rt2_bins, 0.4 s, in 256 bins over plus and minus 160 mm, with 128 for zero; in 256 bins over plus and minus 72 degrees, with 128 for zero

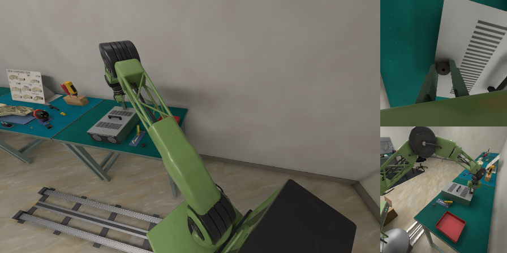R 1034 3 91, 0 0 -100, -92 39 0, 26. Camera 5 142 693, 57 -47 -67, -63 -78 0

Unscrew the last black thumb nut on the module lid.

0 128 128 128 128 128 191 205
